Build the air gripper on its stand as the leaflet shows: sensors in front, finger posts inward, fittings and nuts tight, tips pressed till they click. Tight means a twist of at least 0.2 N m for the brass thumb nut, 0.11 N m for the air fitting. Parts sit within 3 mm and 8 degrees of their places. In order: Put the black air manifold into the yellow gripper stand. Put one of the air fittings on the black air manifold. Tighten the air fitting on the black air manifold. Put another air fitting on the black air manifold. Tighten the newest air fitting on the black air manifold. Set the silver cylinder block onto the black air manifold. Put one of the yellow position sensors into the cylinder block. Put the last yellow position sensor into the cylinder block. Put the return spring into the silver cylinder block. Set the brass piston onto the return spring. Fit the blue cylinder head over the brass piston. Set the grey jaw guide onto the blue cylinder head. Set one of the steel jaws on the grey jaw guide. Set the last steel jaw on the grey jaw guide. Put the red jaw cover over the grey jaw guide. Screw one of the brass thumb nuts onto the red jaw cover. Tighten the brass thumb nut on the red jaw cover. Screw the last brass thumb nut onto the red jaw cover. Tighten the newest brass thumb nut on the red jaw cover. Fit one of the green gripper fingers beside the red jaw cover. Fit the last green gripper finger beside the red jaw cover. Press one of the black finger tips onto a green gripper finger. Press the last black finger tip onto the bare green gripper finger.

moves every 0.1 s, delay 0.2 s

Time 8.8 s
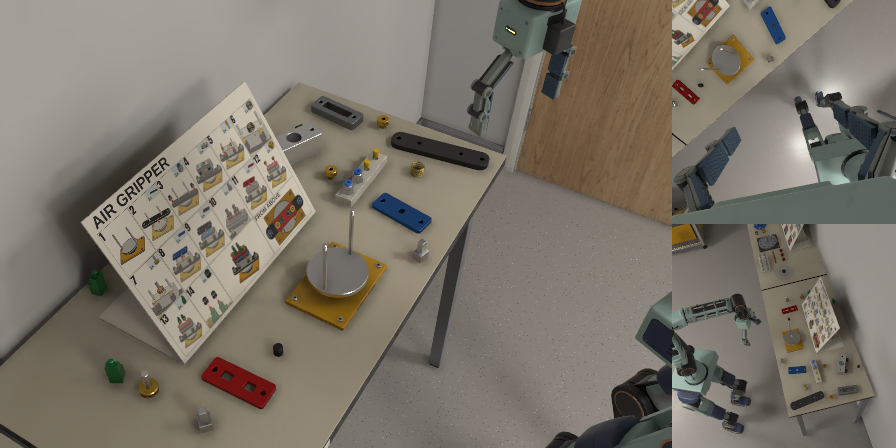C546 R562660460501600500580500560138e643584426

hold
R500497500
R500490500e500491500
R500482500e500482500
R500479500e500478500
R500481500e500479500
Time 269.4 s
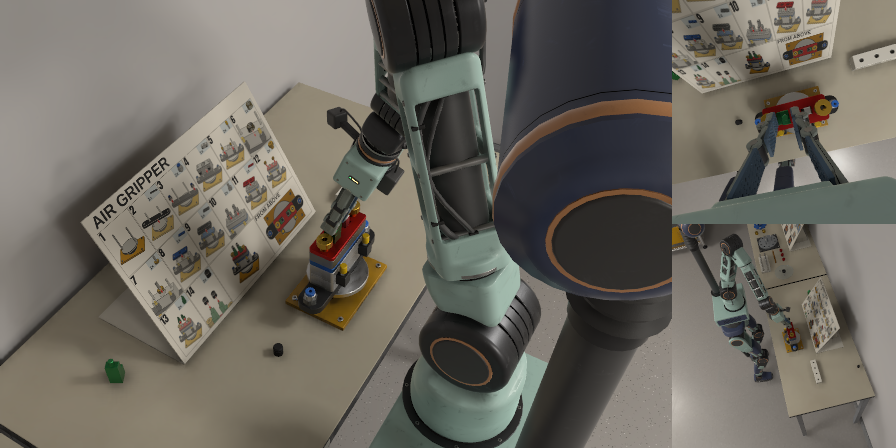C546 R499710457470594516550501587024e515578388

R489473495499504499500
R476482488498508498500
R464492482498512496511
R453498477497515495500
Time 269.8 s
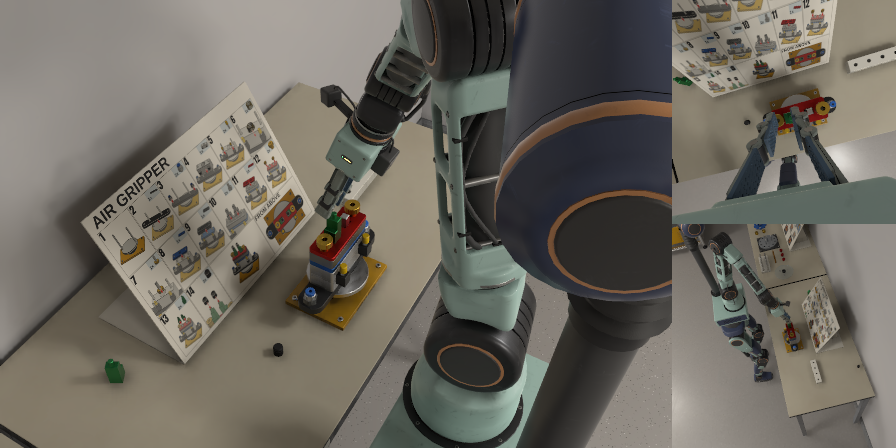C546 R495700455472594517554501584024e524574380

R448500475496517496500e475503488
R447501473495518496500e463506484
R446500472495518497500e458509480
R446500473495518497500
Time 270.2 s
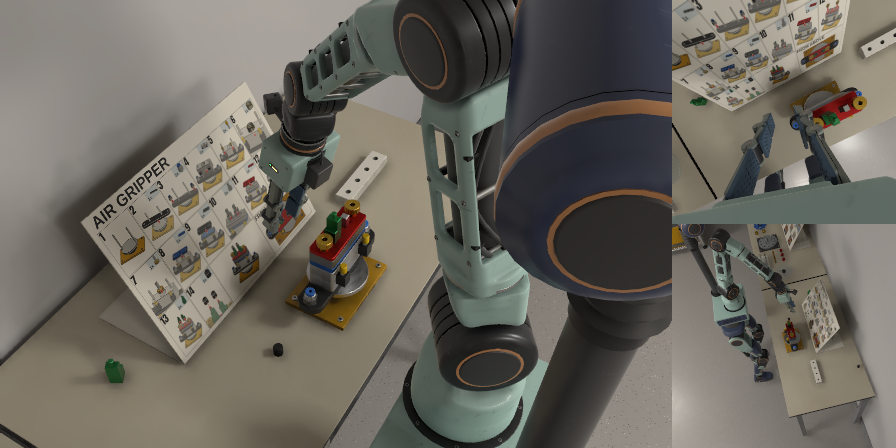C546 R475699445483597518571499570035e521574374

R447500473495518497500
R447500473495517498500
R446500472494517499500
R446501473494517499500
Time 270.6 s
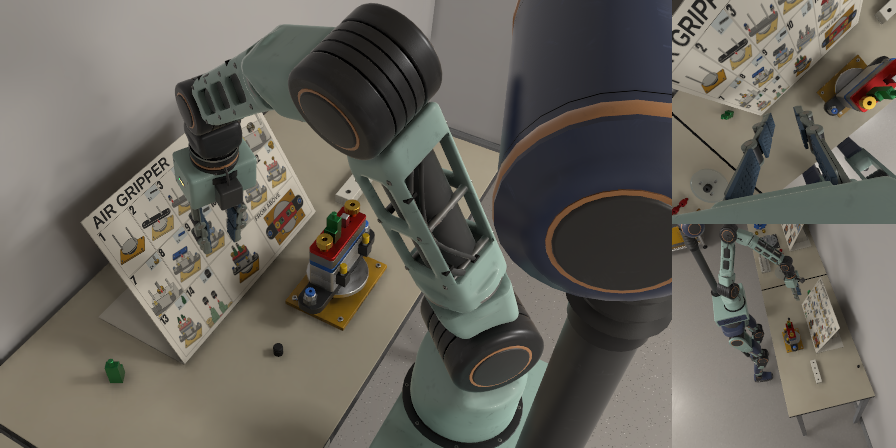C546 R452698433494599515587498548035e501580365

R446501473494517499500
R447502473494517499500e464528489
R449508475494517500500
R453522478495515500500
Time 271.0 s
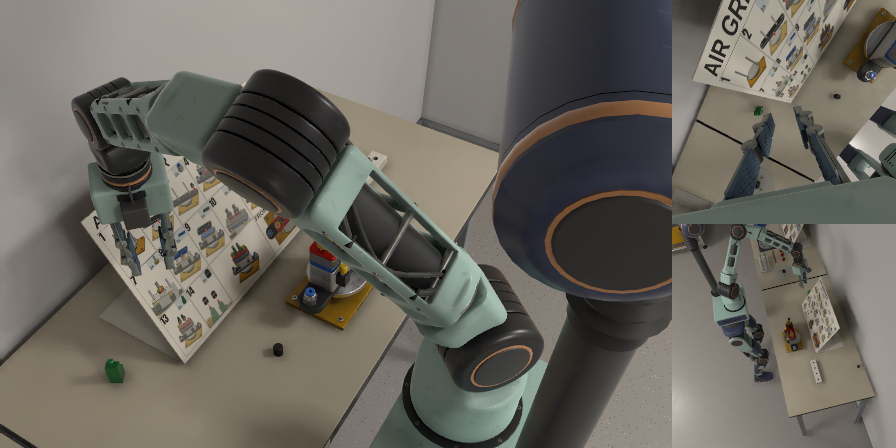C546 R428699422500600507597499524035e484590358

R463537483496512501500
R478550490497507502500
R490555496498503502500
R497557500e480526503
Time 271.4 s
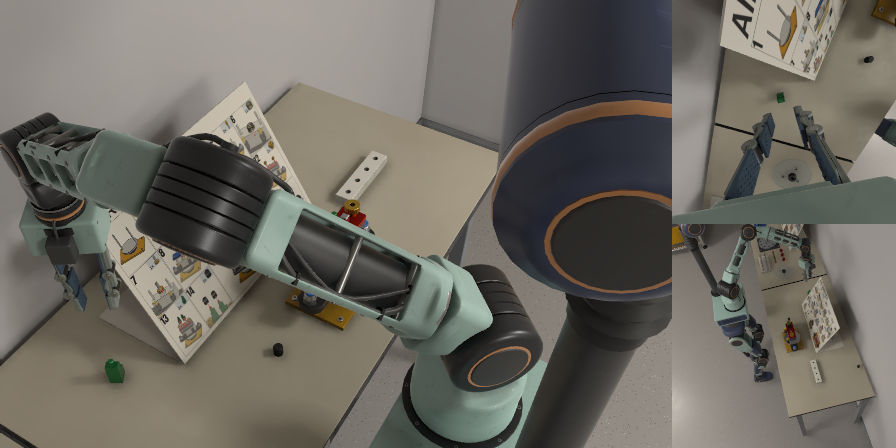C546 R410710412502600501600498504035e469604356

R500552501
R501540501501500501500
R501525502
R501511501
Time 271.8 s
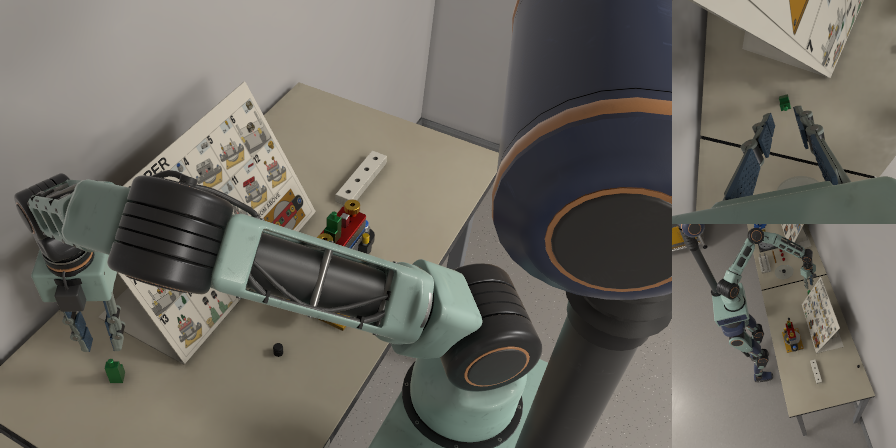C546 R409734412501600500600499503035e460616358

hold
hold
hold
R500508500500501500500
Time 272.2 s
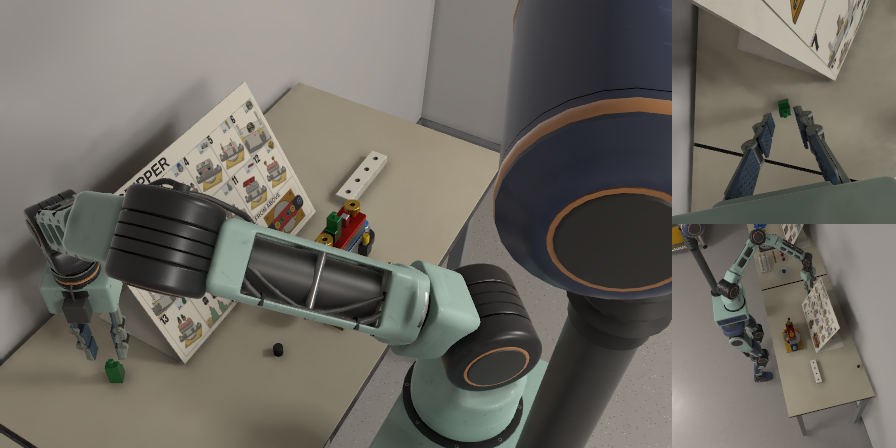C546 R409738412501600500600499503035e458619359

R500517500500502500500
R500522500
R500520501
R500514501
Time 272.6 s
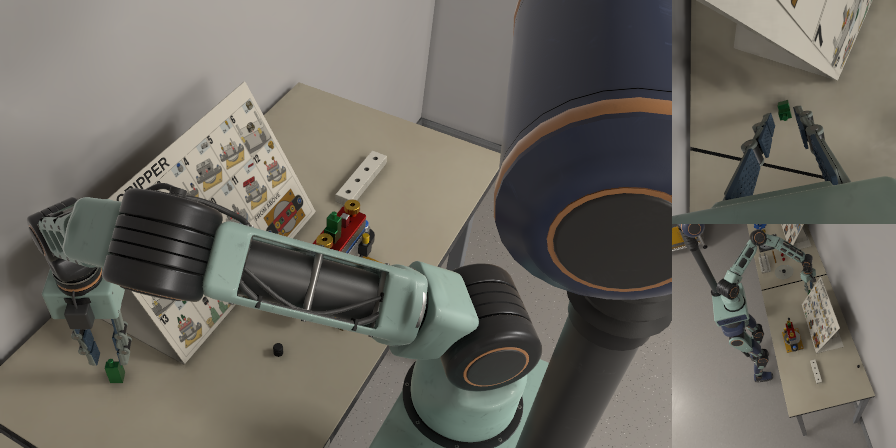C546 R409743412501600500600499501035e457621359

R500509500
hold
hold
hold
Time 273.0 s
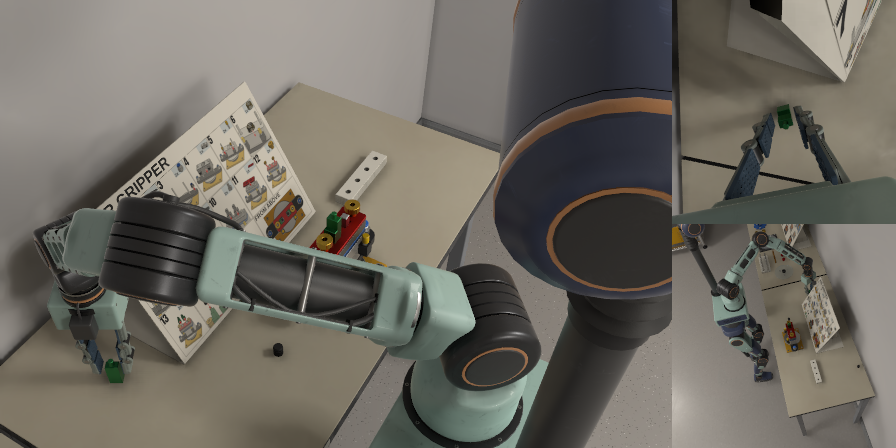C546 R409749412501600500600499501035e455625361

hold
R500500500500500500476
hold
hold
hold
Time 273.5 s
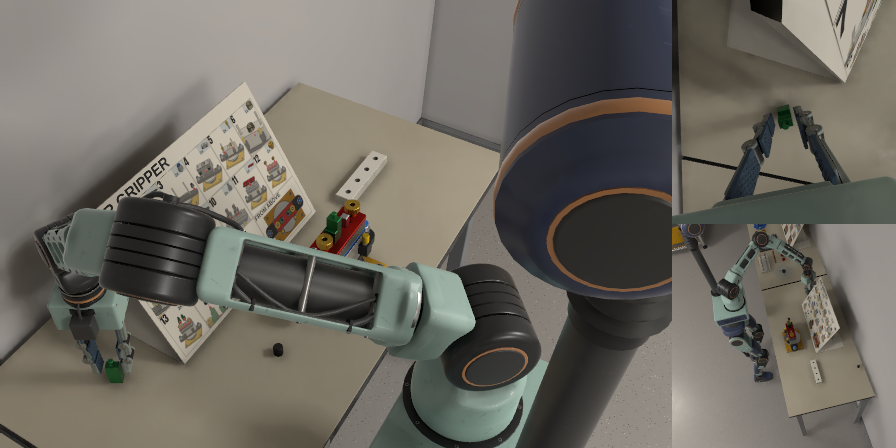C546 R409749412501600500600499501026e455625361

hold
hold
R500498500
R500489500
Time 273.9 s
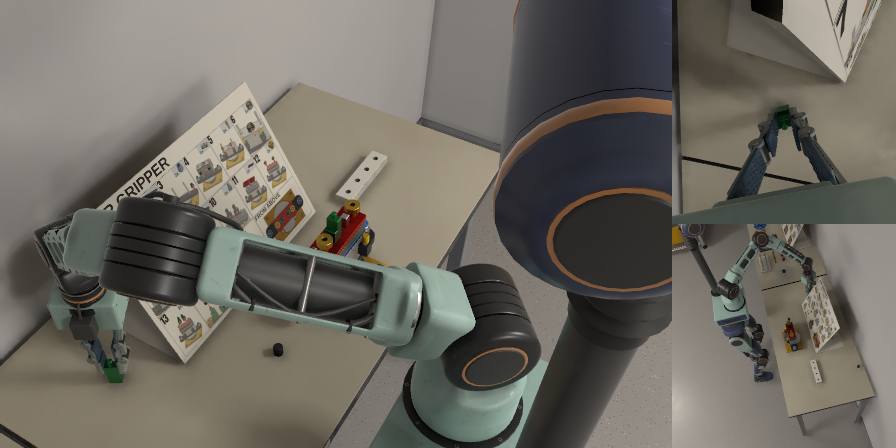C546 R409749412501600500600499501020e455625361

R501477500
R507461503500501500500e513478495
R513449507499502500500e518470495
R521446512499504500500
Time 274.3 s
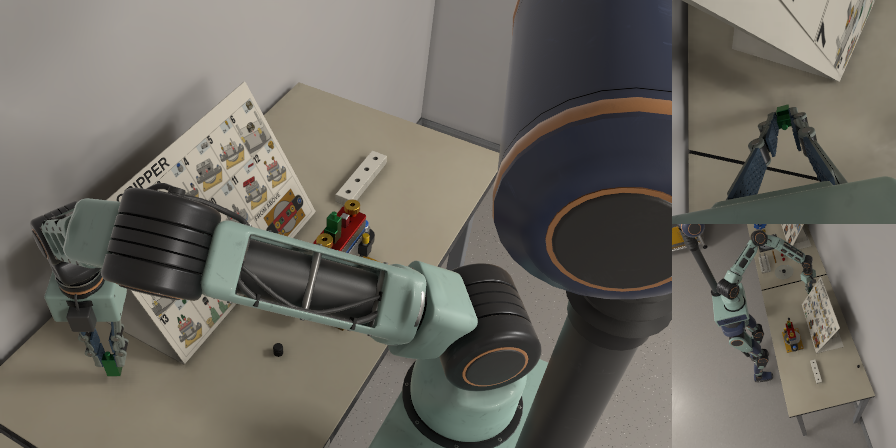C546 R409742412500600500600500501020e457622360

R526449515500504499500
R530452518500505499500
R533453520500506499500
R536456521500506499500
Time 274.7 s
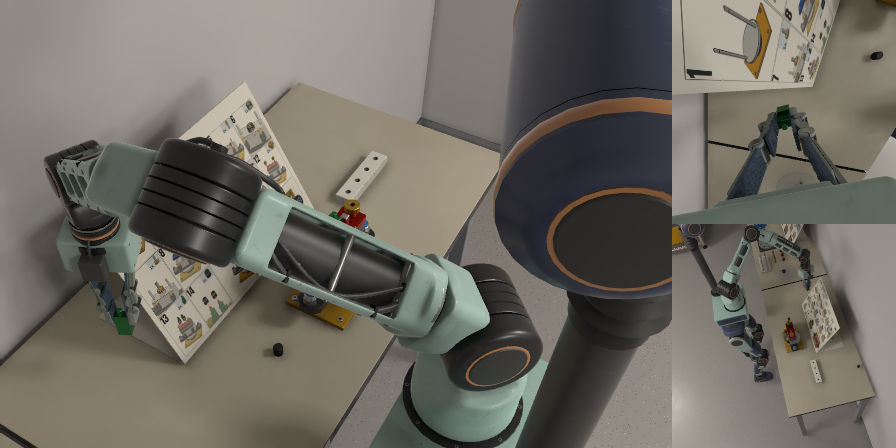C546 R419719418499600500600501495020e466607359

R539460522500506499500e524478504
R542465525500507499500
R546470527500507499500
R549478529500508498500
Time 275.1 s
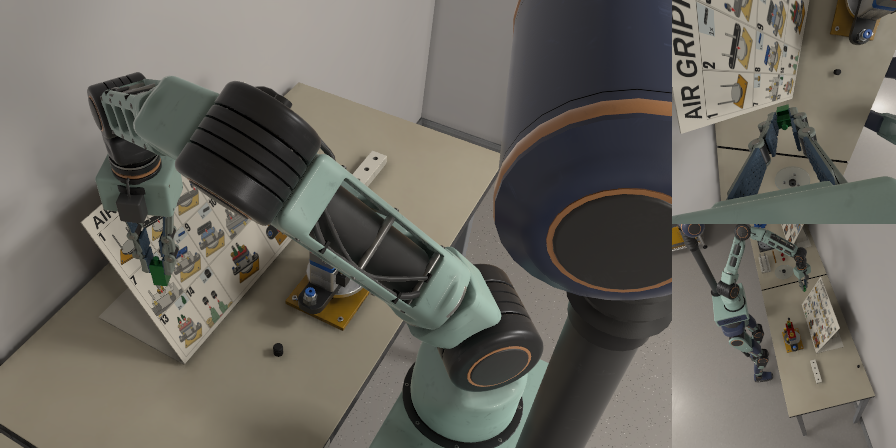C546 R435700427499600500599501486020e478595360

R550486529500509499500
R551493530500509499500e512492514
R552498530500508499500e508495516
R552500530500508499500e506496518
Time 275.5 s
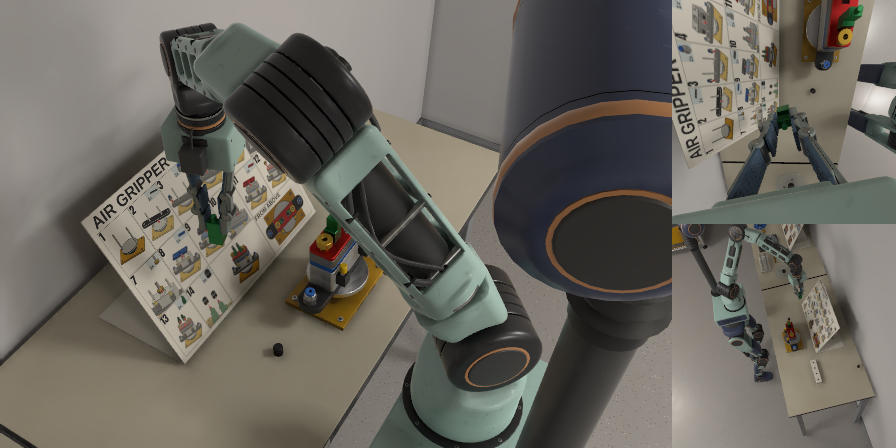C546 R459691441500600500596500472020e490586366

R552500531500508499500e506497520
R552500531500509499500e505499521
R552501530501509500500e504501523
R548503528501508500500
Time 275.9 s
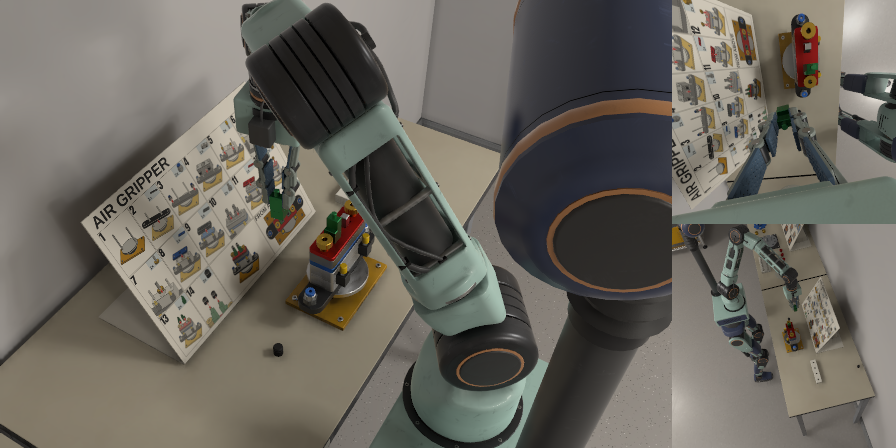C546 R479691452500600499592500462020e492585373

R543507525501507499500
R531519519500505499500
R519529511500503499500
R509529505
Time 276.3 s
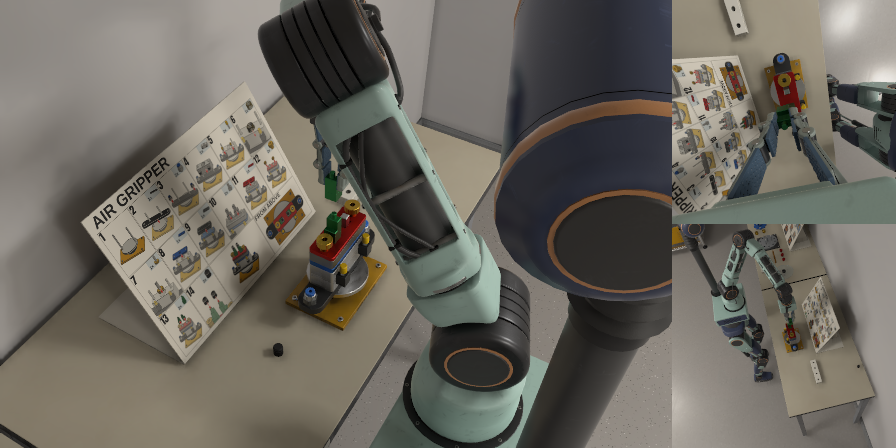C546 R499694464500600499587500451020e493586384

R502523501
R499513500
hold
hold
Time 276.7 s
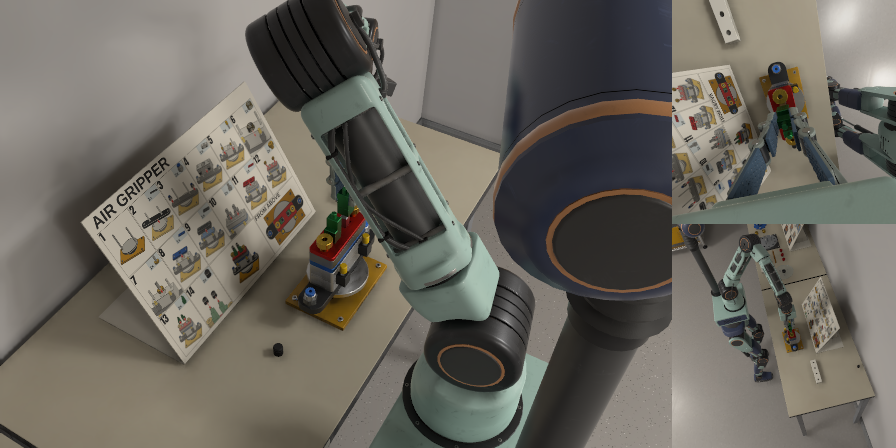C546 R503706466501600499587499450020e490590392

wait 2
R500500500
R500501500
R500503500
R500504500
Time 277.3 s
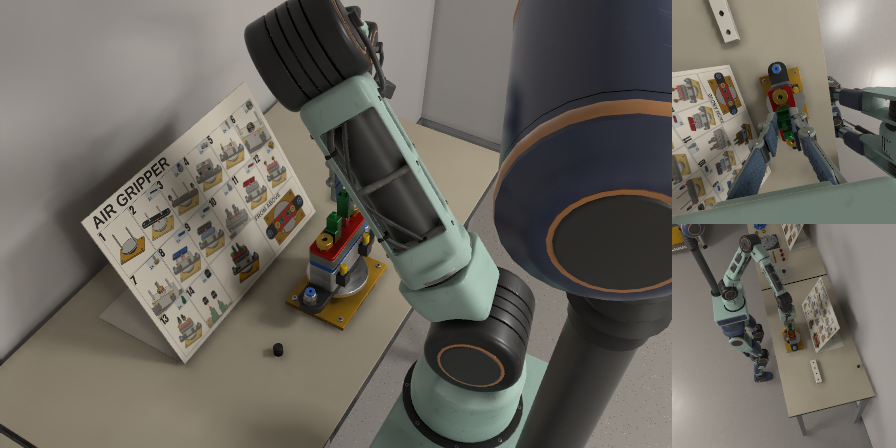C546 R503706466501600499587499450020e490590392

R500505500
R500505500
R500504500
R501504500
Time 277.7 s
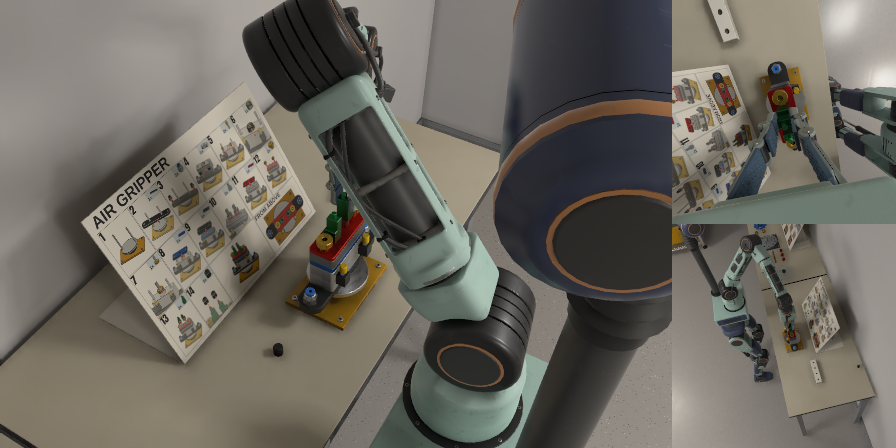C546 R502708466501600499587499450020e489591393

R501505500
R500505500
R500505500
R500505500
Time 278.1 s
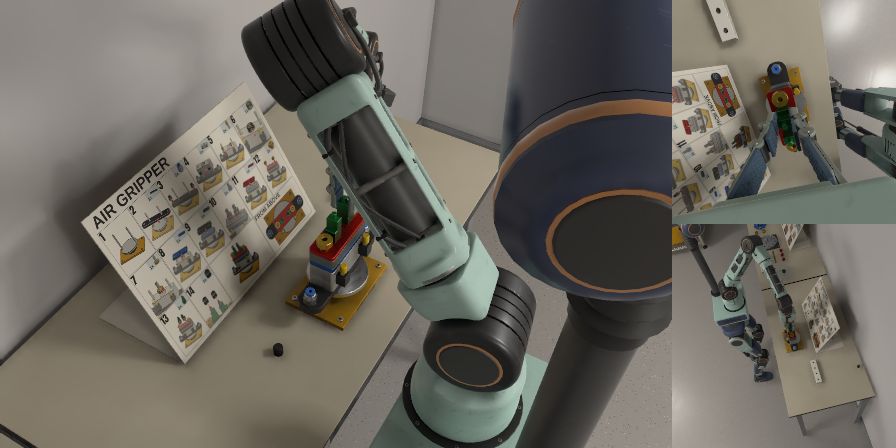C546 R503710466500600499587499450020e489591394

R500504500
R500502500
hold
hold
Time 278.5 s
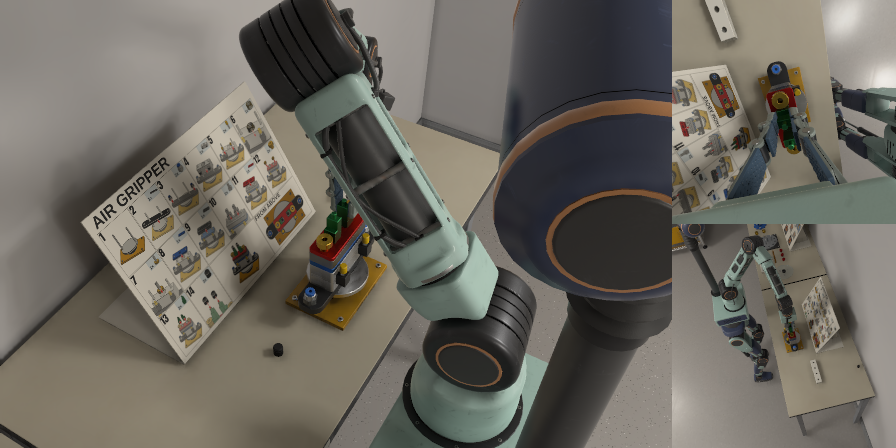C546 R503712466500600500587499450020e488592395

R500501500500500500512
hold
hold
hold
R500494499
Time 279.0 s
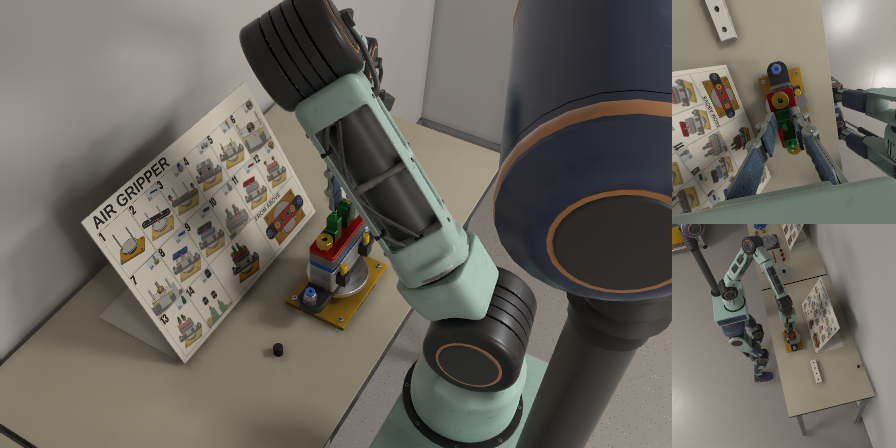C546 R503712466500600500587500450031e488592395

R500484500
R499475497e505492486
R496470493500501500500
R487476482
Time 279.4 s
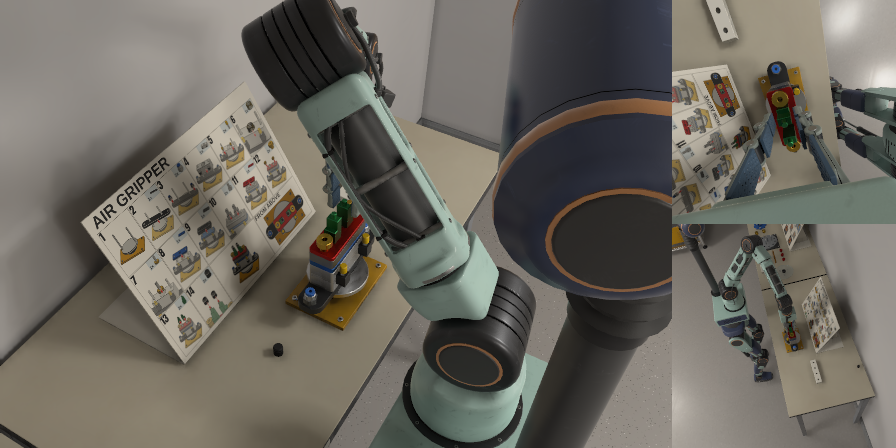C546 R503707466500600500587500450032e490590392

R477491467500501500500
R471509457500502500500
R469523453499502500500e494499470
R471533455499502500500
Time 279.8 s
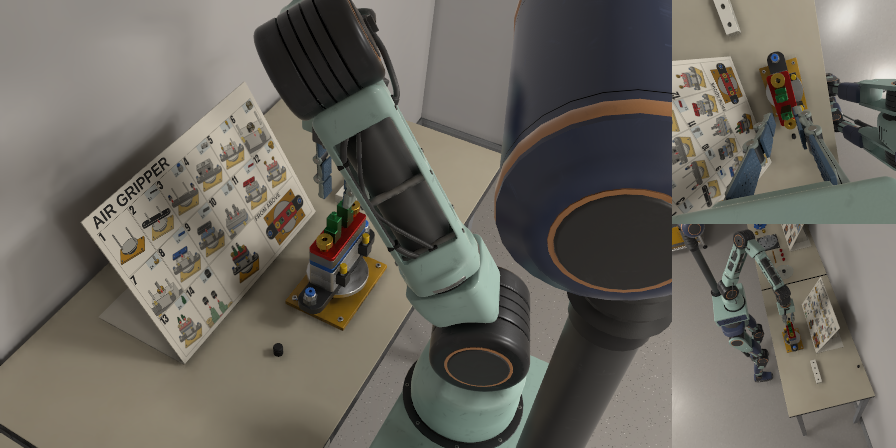C546 R497700458500600500586500449032e493586382

R472540459
R474545461499501500500
R477547465499502500500
R480551471
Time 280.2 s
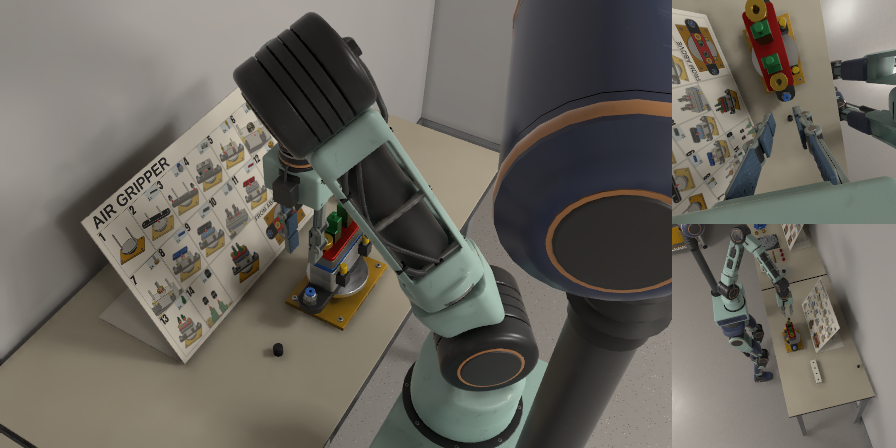C546 R484713439500600500585500447032e489587371

R485555478500501501500e471524512
R491550487e474524518
R497539494e482520521
R500523499
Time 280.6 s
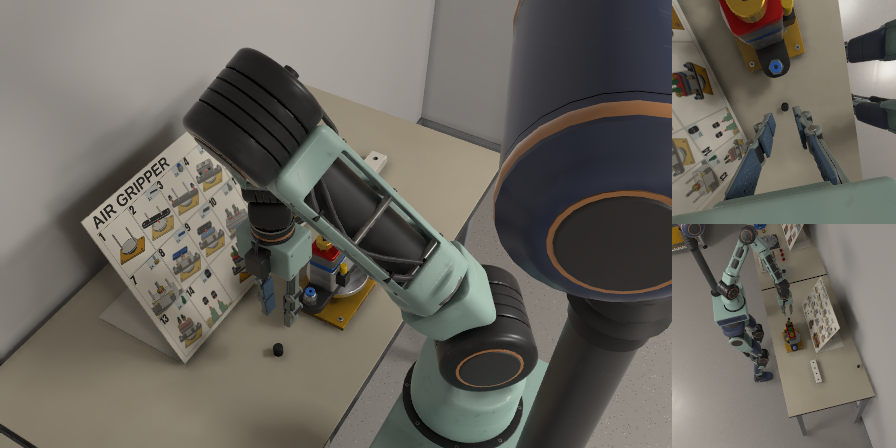C546 R476736426501600500583499445032e476596372

R500509501
hold
hold
R500500500
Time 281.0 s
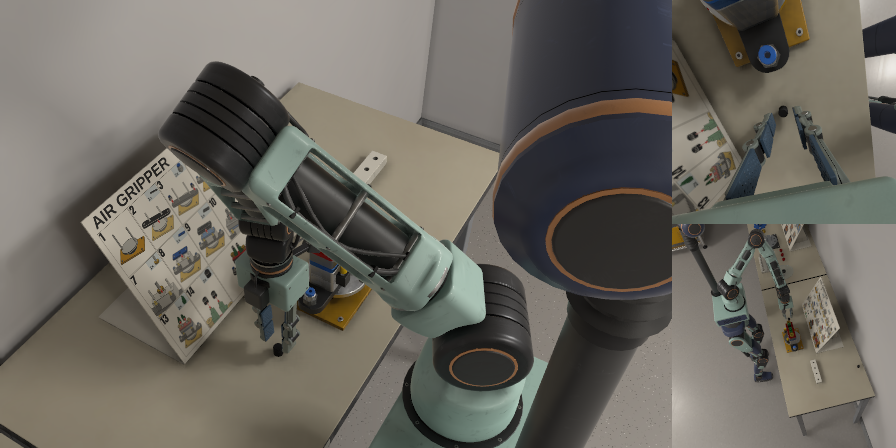C546 R475747424501600499583499445032e471602378

hold
R500506500
R500516500
R500519501
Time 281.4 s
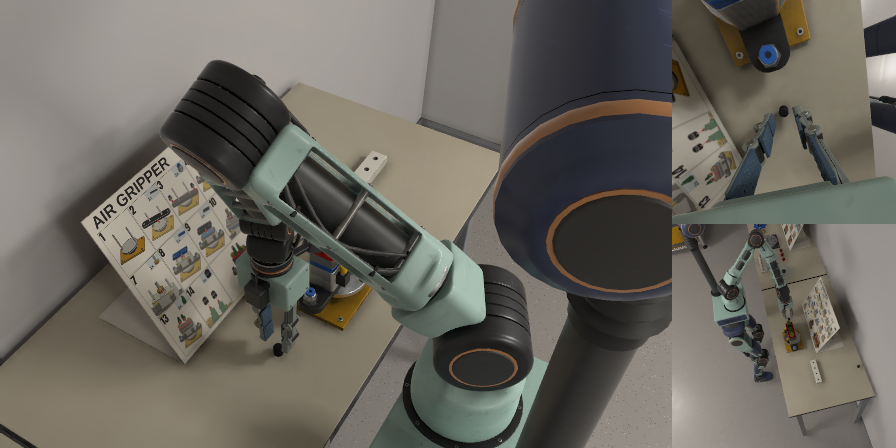C546 R475748424500600500583500445032e471603379

R500513501
R500507500
hold
hold
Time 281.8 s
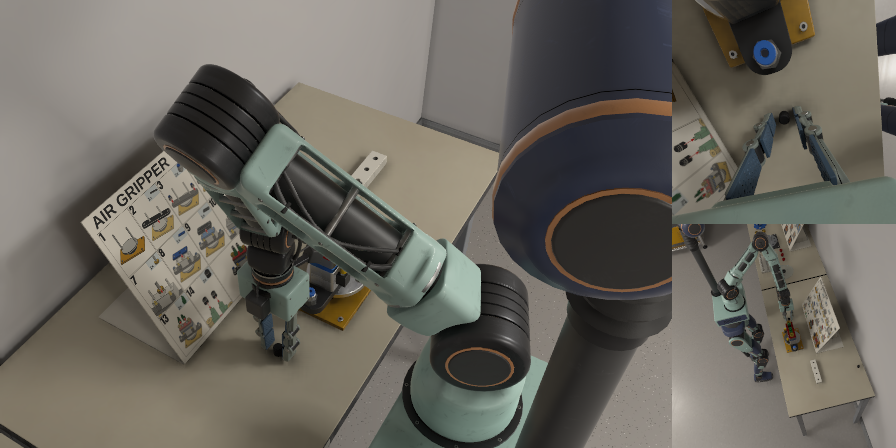C546 R475754424500600499583499445032e468606383

hold
R500500500500500500477
hold
hold
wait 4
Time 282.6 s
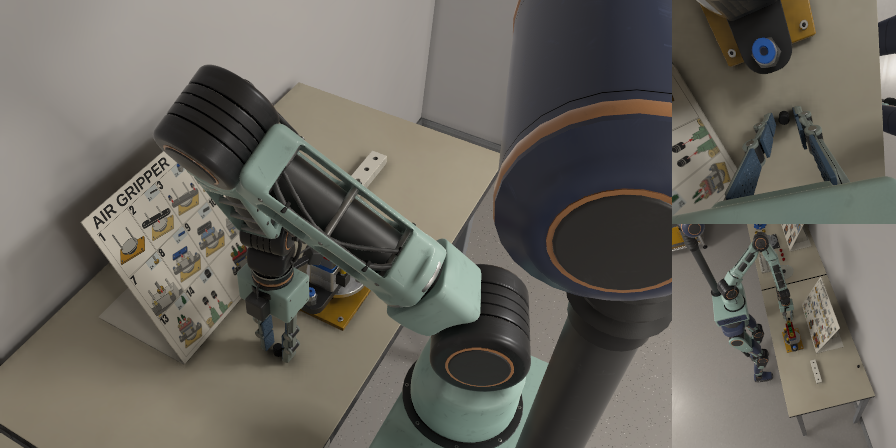C546 R475754424500600499583499445031e468607384

hold
hold
hold
R500497500
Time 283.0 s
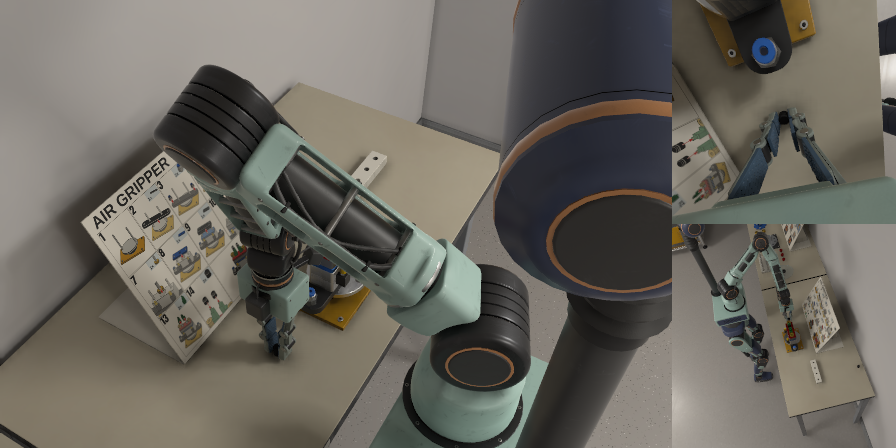C546 R475754424500600499583499445016e468607384

R500487500
R500474501
R502458503
R505446507e526470471
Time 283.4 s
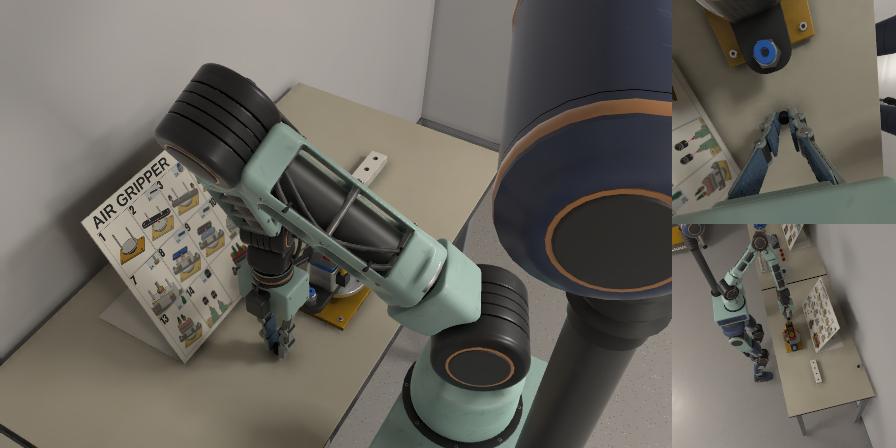C546 R475752424500600500583500445016e469605382

R511441514e529472475
R516443521500499499500e529476484
R519446527500498499500e527480493
R521449531500498499500e524484499
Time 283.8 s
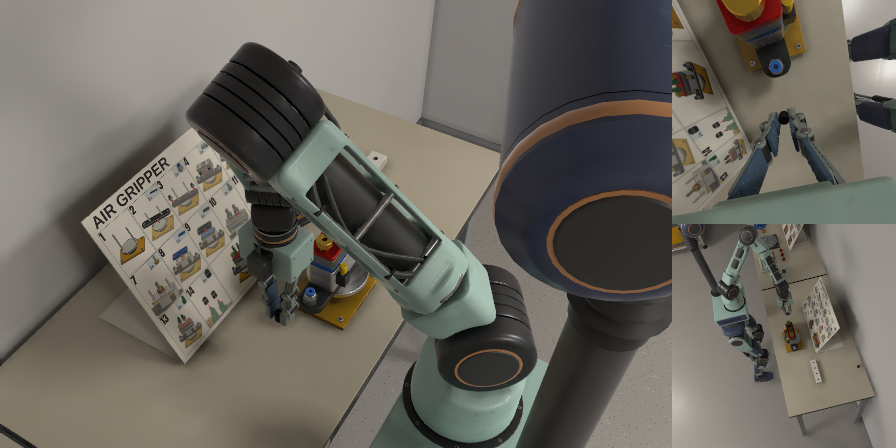C546 R478727429499600500584501445016e484590371

R523452535500498499500e520489505
R526456538500498499500
R528468540500498499500
R527482539500498499500
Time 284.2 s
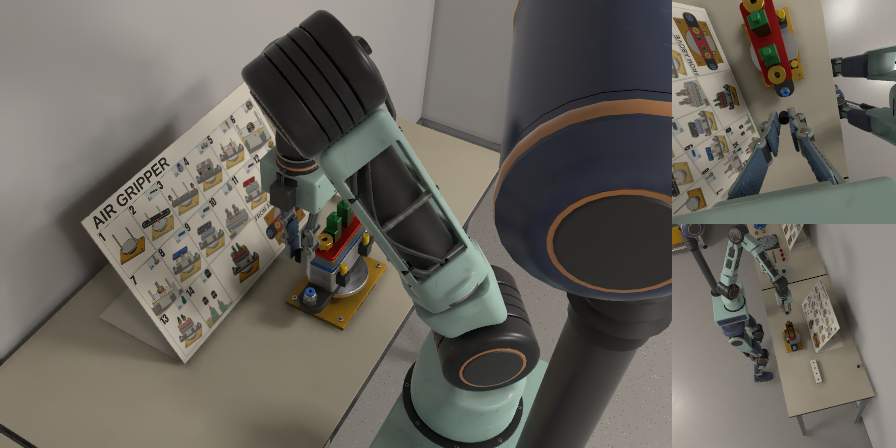C546 R486707440499600500585501447016e493584371

R519499529
R511510517
R505509508
hold
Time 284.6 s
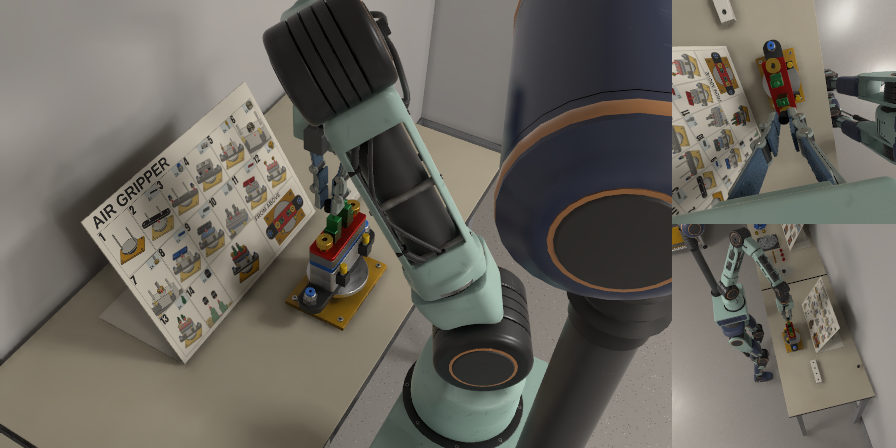C546 R497700456500600499586499449016e493585382

hold
hold
hold
hold
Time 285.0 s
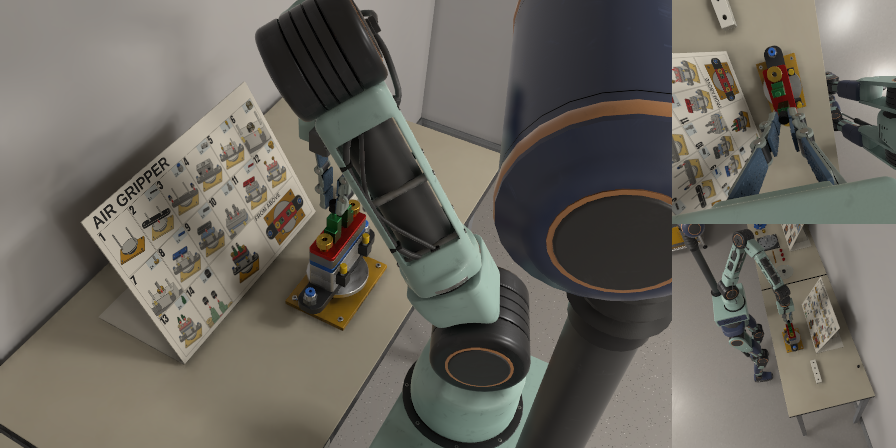C546 R498701457500600500586500449016e493586383

R500502500
R499503500
R499504500
R500504500
R500504500
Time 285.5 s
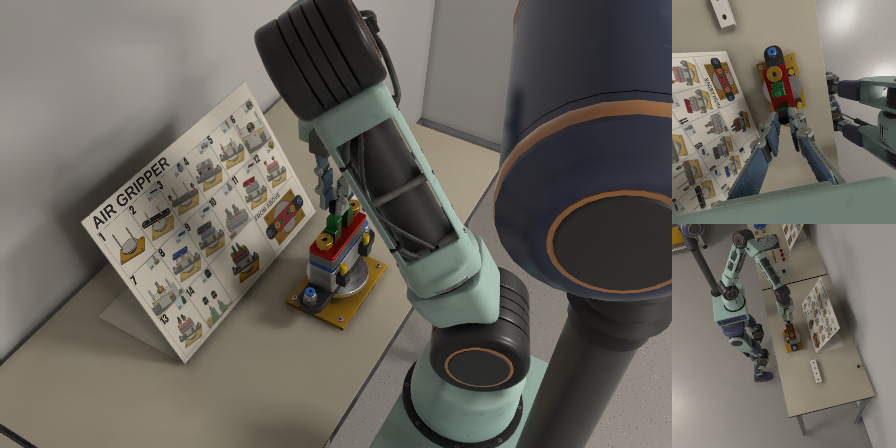C546 R497702457500600500586500449016e492586383

R500504500
R500505500
R500505500
hold
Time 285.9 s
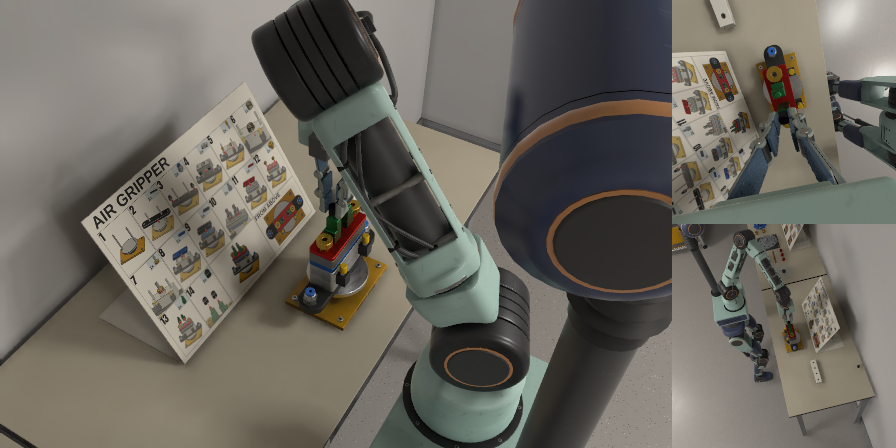C546 R498704458500600500586500449016e492586384

hold
hold
R500504500
R500505500
R499506499
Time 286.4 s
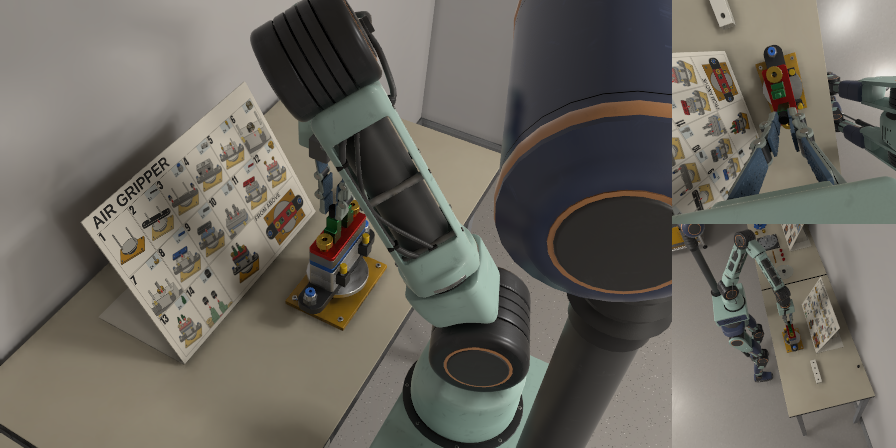C546 R498705458500600500586500449016e492587384

R499507499
R500508499
R500509499
hold
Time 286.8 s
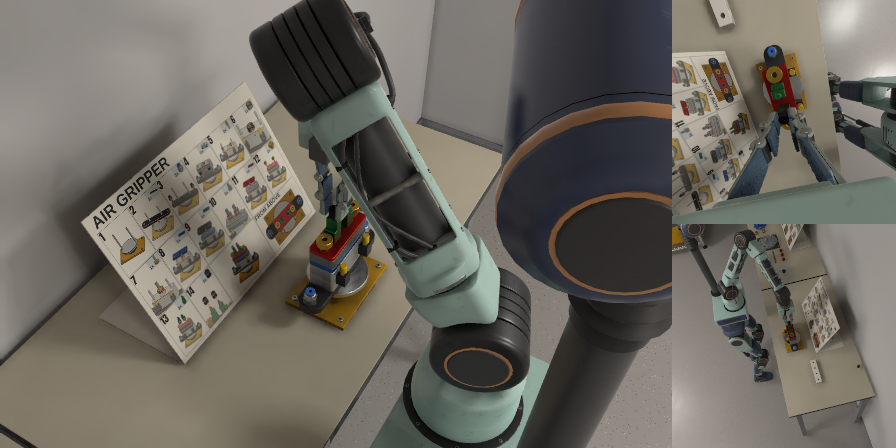C546 R498705458500600500586500449016e491587385

R499505499
R499503500
R499500500
hold
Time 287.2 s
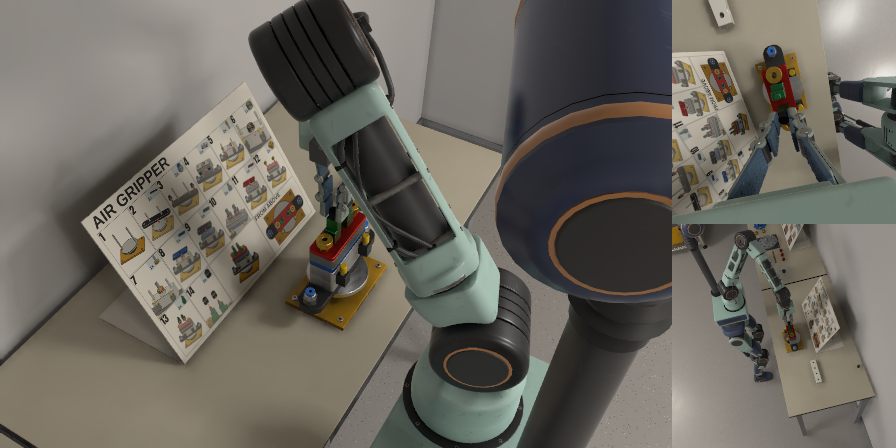C546 R498706458500600500586500449016e491587385

R500500499
hold
hold
R500500500500499500510
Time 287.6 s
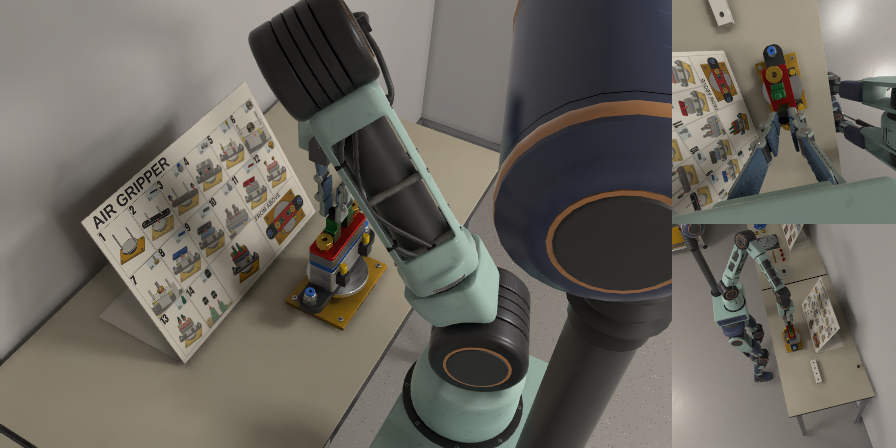C546 R498706457500600500586500449016e491587385

R500500500500499500507
hold
hold
R500499500
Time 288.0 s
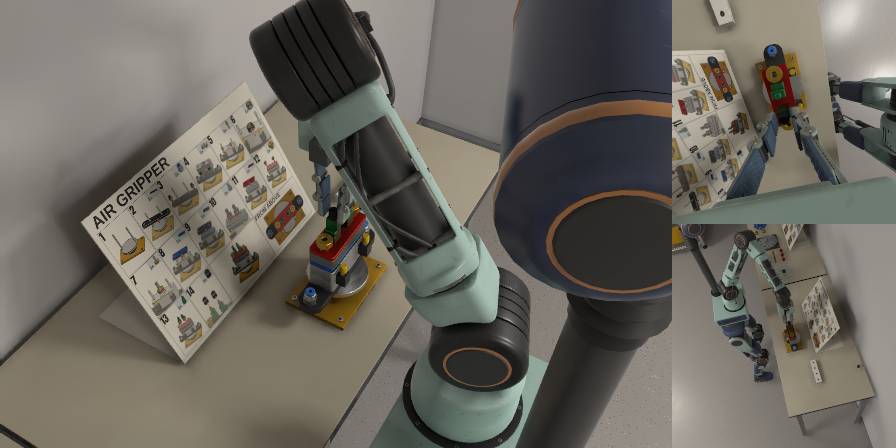C546 R498706457500600500587500450023e492587385

R500495500
R500490500
R500484500e502497493
R500481500e504496492
R499483500
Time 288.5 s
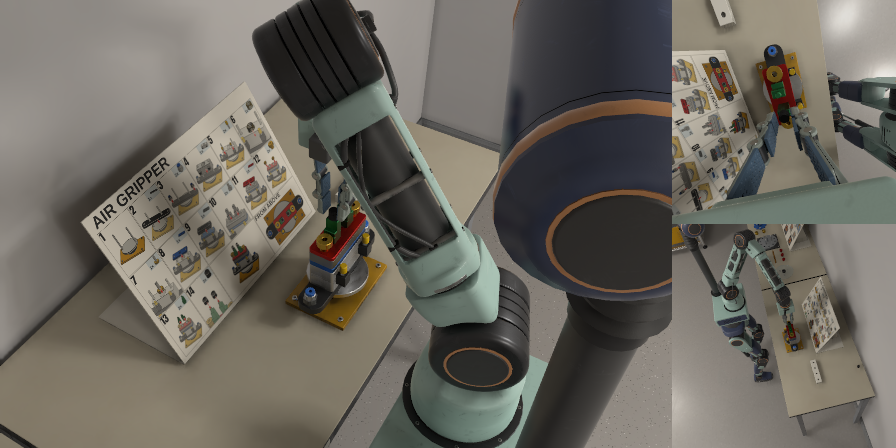C546 R498704457500600500587500450023e493586384

R500488500
R500494500
hold
hold
